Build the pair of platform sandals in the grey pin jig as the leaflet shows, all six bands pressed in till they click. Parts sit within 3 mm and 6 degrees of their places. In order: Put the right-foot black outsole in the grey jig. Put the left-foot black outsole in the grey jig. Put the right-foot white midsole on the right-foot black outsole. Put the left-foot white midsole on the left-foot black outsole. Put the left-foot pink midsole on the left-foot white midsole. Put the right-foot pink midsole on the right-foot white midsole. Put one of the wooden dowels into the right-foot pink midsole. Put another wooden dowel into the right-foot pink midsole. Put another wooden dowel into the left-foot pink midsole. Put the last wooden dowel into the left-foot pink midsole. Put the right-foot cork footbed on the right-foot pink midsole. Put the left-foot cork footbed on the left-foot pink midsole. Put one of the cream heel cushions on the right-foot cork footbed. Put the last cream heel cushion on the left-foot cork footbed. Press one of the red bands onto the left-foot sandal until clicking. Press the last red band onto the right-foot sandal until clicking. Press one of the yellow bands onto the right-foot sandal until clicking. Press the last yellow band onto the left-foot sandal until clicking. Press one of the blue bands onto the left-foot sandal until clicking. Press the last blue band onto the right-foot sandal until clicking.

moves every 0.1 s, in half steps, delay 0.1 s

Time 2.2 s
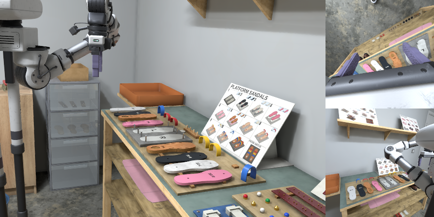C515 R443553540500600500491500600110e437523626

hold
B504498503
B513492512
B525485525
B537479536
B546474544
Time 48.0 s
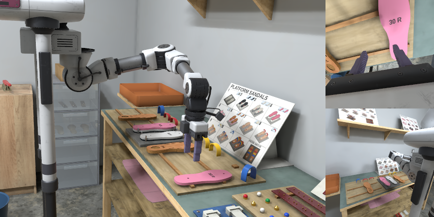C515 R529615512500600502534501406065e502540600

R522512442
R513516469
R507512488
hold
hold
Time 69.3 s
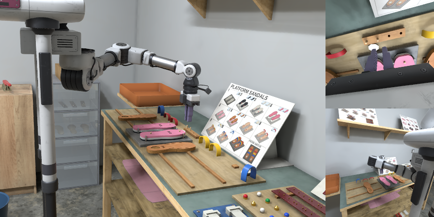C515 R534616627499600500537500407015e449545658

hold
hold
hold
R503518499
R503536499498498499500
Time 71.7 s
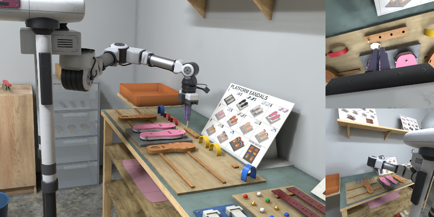C515 R530614628500600500537500407005e445544660

R419508497501502503500
R441514497
R468514500
R489510500
R500506500
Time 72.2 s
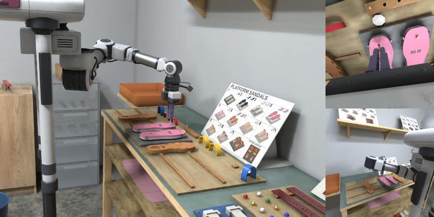C515 R512614627500600500537501407005e429542663

hold
hold
hold
R500502500
R499506502
R499508502
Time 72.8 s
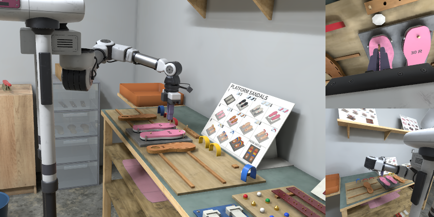C515 R511615627499600500537501407005e429542663

R499510502
R500510500
R500512500
R500512500
R502512501
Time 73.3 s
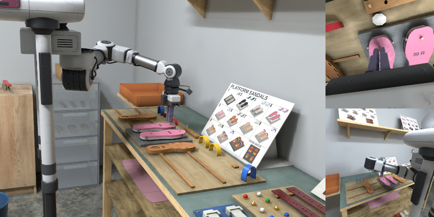C515 R511618628499600500537501407005e429543663

R500510500
R500510500
R500510500
R500510500
R500508500
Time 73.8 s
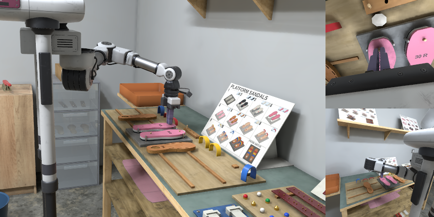C515 R511621628499600500537501407005e430545663

hold
hold
hold
R500500500500500500510
hold
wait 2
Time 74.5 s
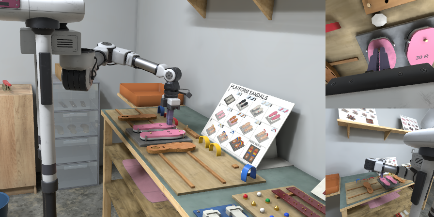C515 R511622628499600500537501407012e430545663

hold
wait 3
R502478501
R511458505
R539458516
R567476525498498499500
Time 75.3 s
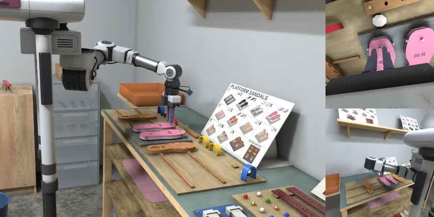C515 R512617628499600500537501407015e430543663

R580498531
R576514531
R556518523501500498500
R533516514
R515510506
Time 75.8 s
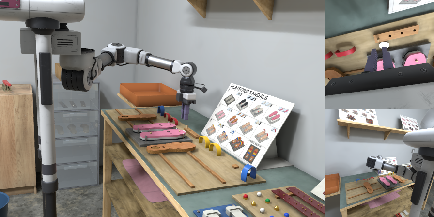C515 R530616635499600499537500407015e444546660

R504504502
hold
hold
R498518499
R498536499
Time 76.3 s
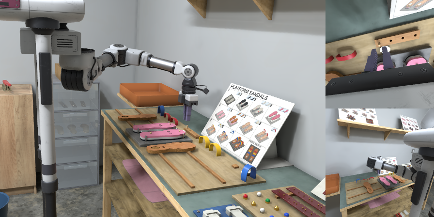C515 R532618636500600500537500407015e445546660

R500538500e503526503
R500528500
R500514500
R500504500
hold
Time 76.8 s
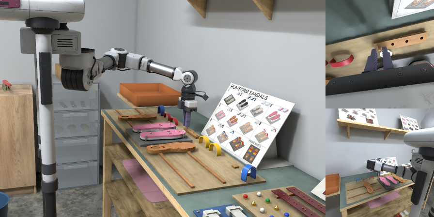C515 R532625636500600500537500407015e445551661

R500500500500500500485
hold
R500500500
hold
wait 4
R500476500
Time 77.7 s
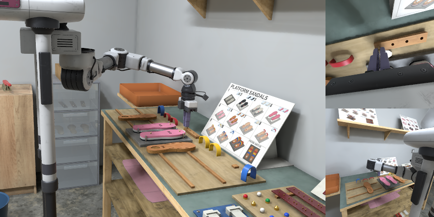C515 R532625636500600500537500407005e445551661

R496450498
R481434494
R459436485
R433456473
R413482464
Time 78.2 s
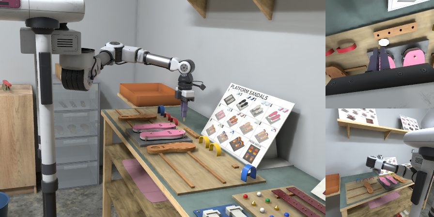C515 R526612633501600500537500407005e441544661

R402496460
R400500459
R398502458499500502500
R400504459
R402506460
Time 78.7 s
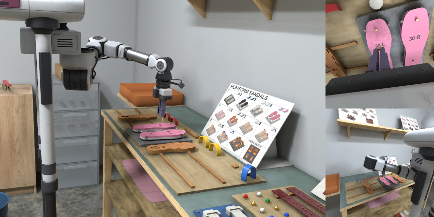C515 R499610623501600500537500407005e420539663

R407506462e431500494
R429512469e448508496
R453520478501500503500
R476518490
R493512497
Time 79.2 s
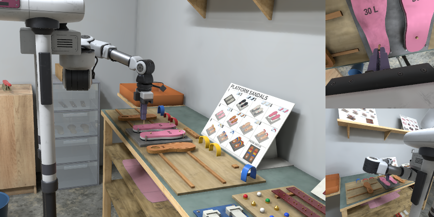C515 R481614615500600501537501407005e405538662

R498506499
hold
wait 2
R502504501
R502508501
R500510500
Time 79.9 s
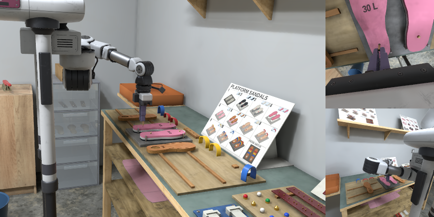C515 R480615615499600501537501407005e405539662

R500510500
R500510500
R501512498
R501512498
R500510500
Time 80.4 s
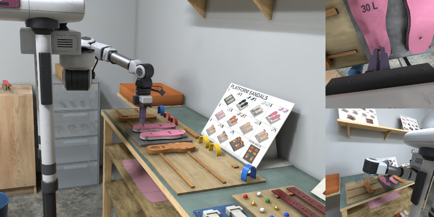C515 R480618615499600501537501407005e406540663

R499510502
R500510500
R500510500
R500510500
hold
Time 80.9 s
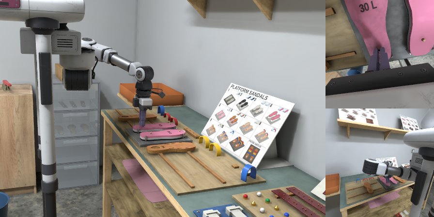C515 R480620615499600501537501407005e406541663

hold
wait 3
R500500500500500500510
hold
hold
hold
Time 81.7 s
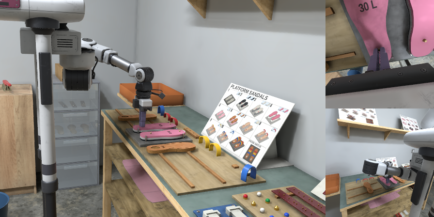C515 R480621615499600501537501407010e406542663

hold
hold
R498478504
R497456512
R490454541500502500500
R483466569498502499540
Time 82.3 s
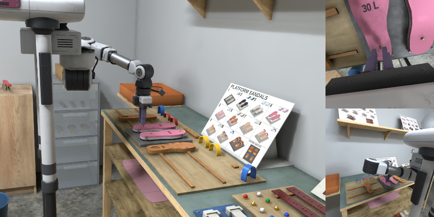C515 R480617616499600501537501407015e404539662

R476484590498502499540
R473498597500502500540
R474504600502502501540
R474504600502502501536
R474504600500502500500
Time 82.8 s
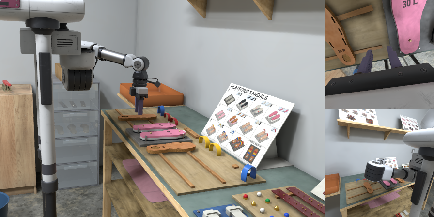C515 R474613639500600500535500406045e386540658

R475506598500502500500
R477510592501502498500
R479512582
R485514559502502501500
R492516531
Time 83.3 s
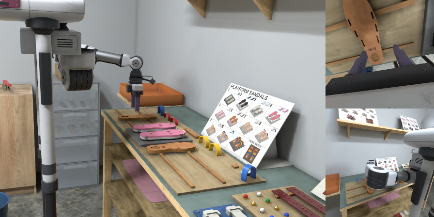C515 R468615664500600499534499406066e378544655

R497512512
hold
hold
hold
R500516500
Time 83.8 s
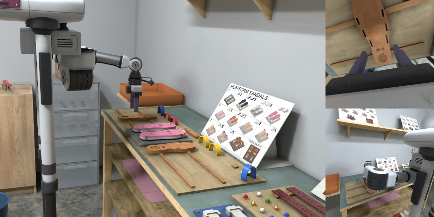C515 R467617668500600500533500406066e377545655

R500532500
R501542498
R501542498e504528506
R500534500
R500524500
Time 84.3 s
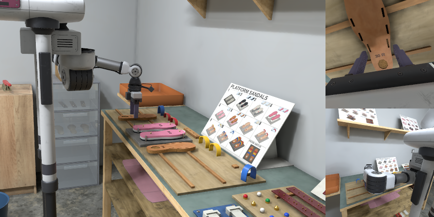C515 R467626668499600500533500406066e378550656

hold
hold
hold
R499500502500500500481
hold
hold
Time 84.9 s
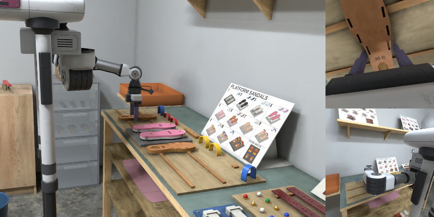C515 R467628668500600500533500406066e378552656

hold
hold
hold
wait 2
R501476498
R504450491
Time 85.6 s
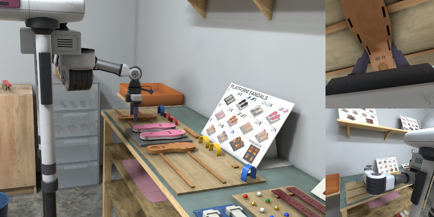C515 R467628668500600500533500406057e378552656

R514444465
R528454436
R537472414
R541488404
R545496402
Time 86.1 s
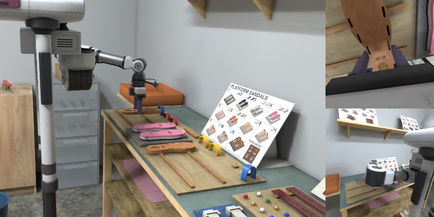C515 R473616653500600501533501406057e382545657

R545498400
R545496400e573498521
R545496402
R543498401
R543498401
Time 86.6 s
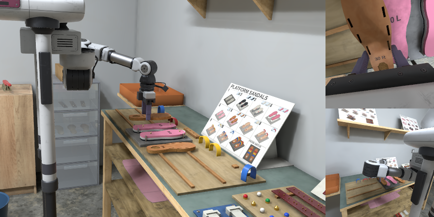C515 R485616627500600501533501406057e400542662

R545496400
R545496402
R543500405
R539504414
R527510440
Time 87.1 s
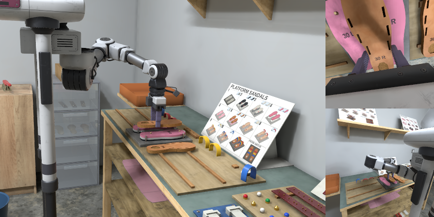C515 R496615600500600501533501406057e429540662

R514514467
R505510487
hold
hold
R500500500
R500504500
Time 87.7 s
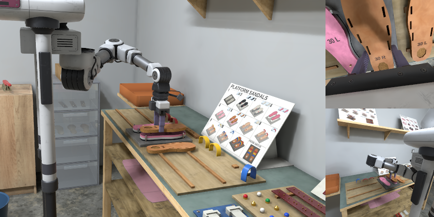C515 R499617594500600500533500406057e440541660

R502508501
R502508501
R500508500e501512503
R500510500
R500510500
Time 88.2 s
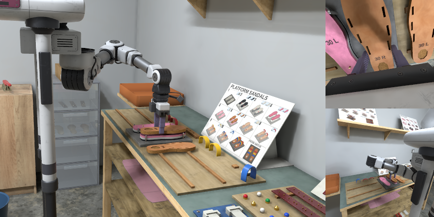C515 R499620594500600500533500406057e441542661

R500508500
R500506500
R500504500
hold
R500502500
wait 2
R500500500
R500500500500500500510
R500500500500500500508
hold
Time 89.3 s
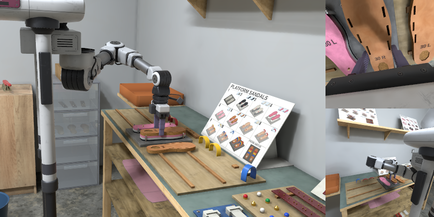C515 R499621594500600500533500406057e441543661

hold
hold
hold
hold
hold
R501478498
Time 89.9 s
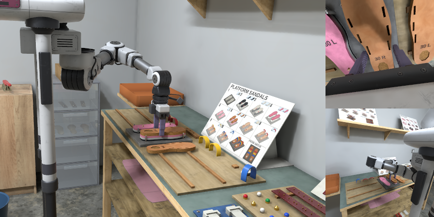C515 R499621594500600500533500406065e441543661

R501458492
R510458465500498500500
R517468438500496500500
R524486419500494500500
R526502411500492500500
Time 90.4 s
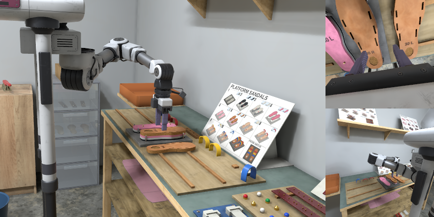C515 R502613584500600501535500406065e447539658

R524510415500492500500
R519514426500494500500
R514516450
R507516473
R503510488
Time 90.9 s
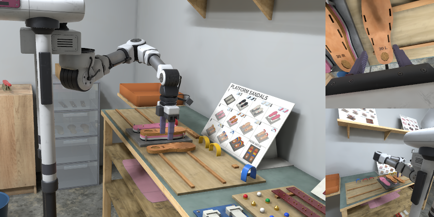C515 R507616566500600501540501408065e468538646

hold
R500500500500498500500
hold
hold
R502516501
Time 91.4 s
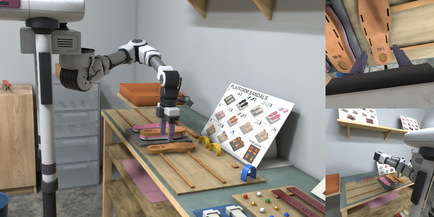C515 R507617565500600501540501409065e470539645

R502532501
R500542500
R500544500
R500536500
R499524502
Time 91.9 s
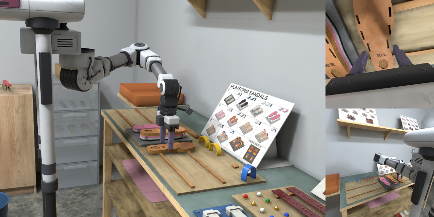C515 R507626565500600501540501408065e472543645

hold
R500502500
hold
R500500500500500500482
R500500500
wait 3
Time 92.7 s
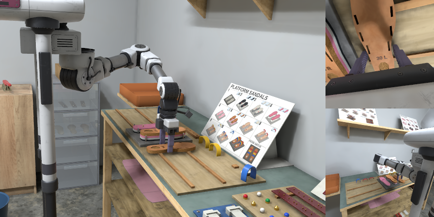C515 R507628565500600501540501408061e472544645

hold
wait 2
R500478500
R499454502e487482505
R495438513e473474513
R490436530e457470521
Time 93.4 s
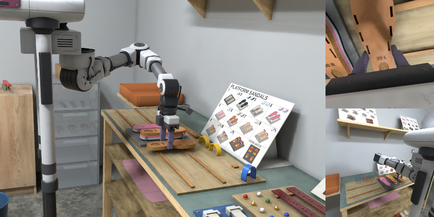C515 R507623565500600501540501408057e471542646

R481454557
R472476579
R469492593
R468498595
R468500595
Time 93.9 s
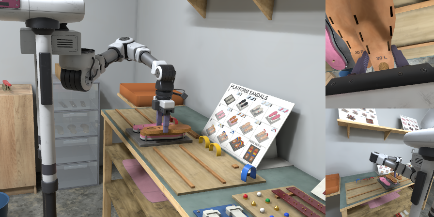C515 R502613582500600500540500408057e451538656

R468500595
R468502595
R469502593
R471506587
R473514576
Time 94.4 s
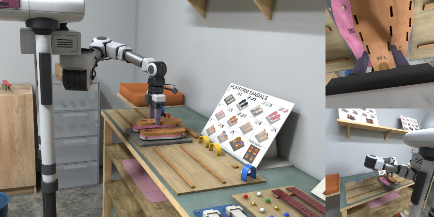C515 R493613607500600500540500408057e423539663

R482520549
R492520525
R499512508
hold
R500500500
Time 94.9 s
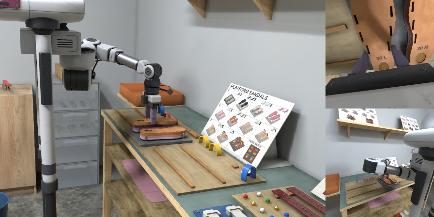C515 R489617619500600500540501408057e412542663

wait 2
R500504500
R500508500
R500508500
R500508500
R500508500
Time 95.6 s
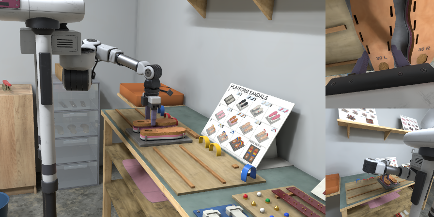C515 R489619619500600501540501408057e412542664

R500508500
R500508500
R500508500
hold
hold
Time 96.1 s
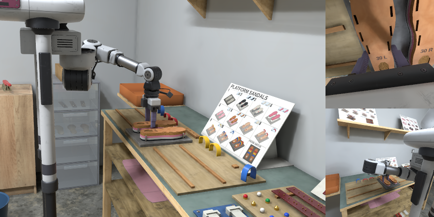C515 R489621619500600501540501408057e412543664

R500502500500500500510
R500502500500500500508
hold
hold
hold
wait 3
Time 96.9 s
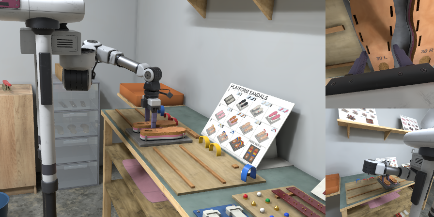C515 R489621619500600501540501408067e412544664

hold
hold
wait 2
R500478500
R506456502e497486497
R530452510500504500500
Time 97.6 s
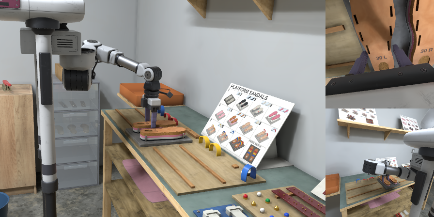C515 R489620619500600501540501408065e412543664

R560464518499508502479
R583484525499512502500
R593502527497514501500
R595512528497514501500
R595516528499514502500
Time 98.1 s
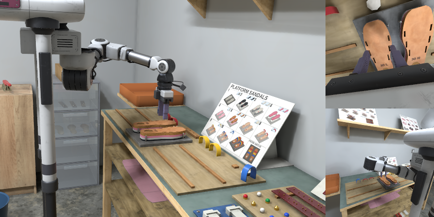C515 R506612624499600499533500406045e425542663

R586518527500514500500
R577520523500512500500
R552522517500508500500
R529522509
R511514505
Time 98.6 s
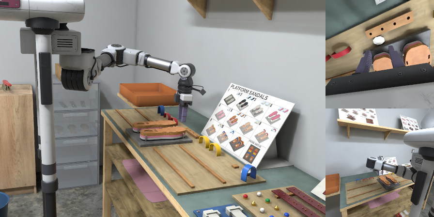C515 R527617630496600499522499402044e443547661

hold
hold
hold
R498514499501502498500
R498532499
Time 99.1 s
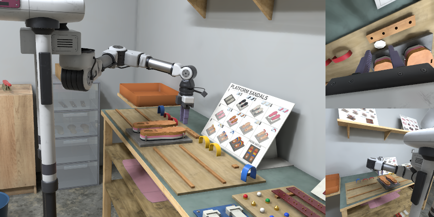C515 R528619631497600499522500402044e444548661

R498542499501500498500
R501544498501500498500
R498536499
R501524498
R500512500
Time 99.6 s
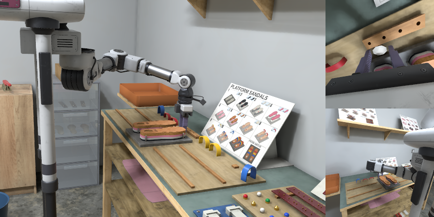C515 R528629630498600500521500402044e444553661

hold
hold
R500498500501500498486
hold
hold
hold
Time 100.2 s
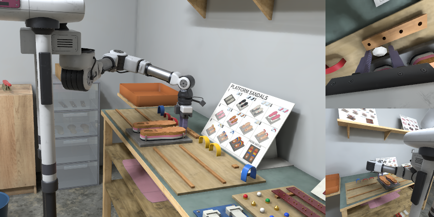C515 R528630630499600500521500402044e444554661

hold
hold
R500500500499500502495
hold
R500500500500500500500
hold
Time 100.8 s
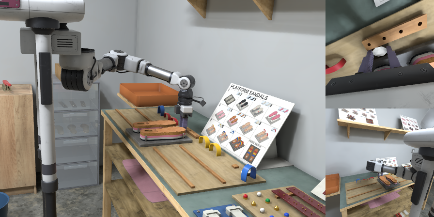C515 R528630630499600500521500402034e444554661

hold
R500478500
R498452499
R496430498500504500500
R492424493500510500500e490468498
